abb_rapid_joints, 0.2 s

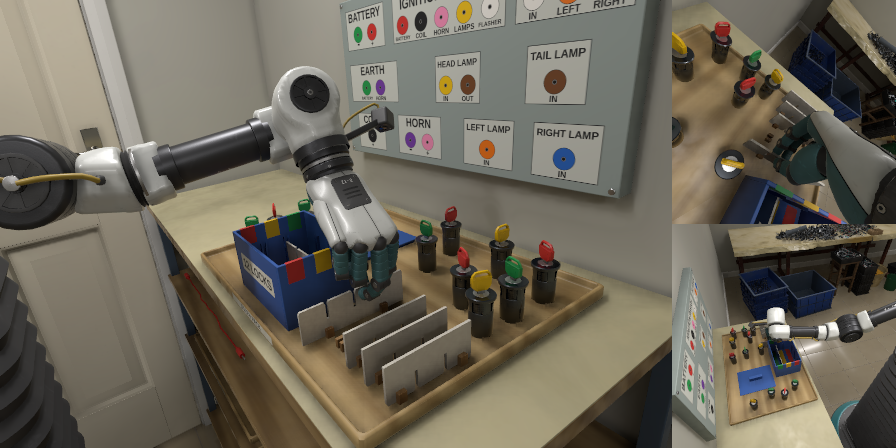R joints 47 16 51 -17 -93 78, 565 -459 914, 0 15 -99, -1 -99 -15, 0, tips 15 39 124, 24 53 125, 6 53 125, -10 40 65, -21 39 59. Torso joints 391. Base. Camera 318 -825 1163, 47 81 -35, 84 -54 -11
MoveAbsJ [46.8,15.7,51.1,-17.2,-92.7,78.2], vmax, fine, tool0;
g_MoveTo 0.0;
Set_thumb [15.1,38.8,124.0];
Set_index [23.5,53.0,125.2];
Set_middle [6.2,53.1,125.1];
Set_ring [-10.0,40.1,65.0];
Set_little [-21.3,39.3,58.7];
Set_torso [391.0];
Set_base [0.0,0.0,0.0];

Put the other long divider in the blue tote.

MoveAbsJ [47.1,15.9,53.1,-17.1,-94.8,77.5], vmax, fine, tool0;
Set_thumb [17.2,59.3,115.6];
Set_index [21.9,45.0,121.5];
Set_middle [5.5,44.1,120.5];
Set_ring [-10.0,40.1,62.0];
Set_little [-21.1,39.2,56.7];
Set_base [0.0,-0.2,0.0];
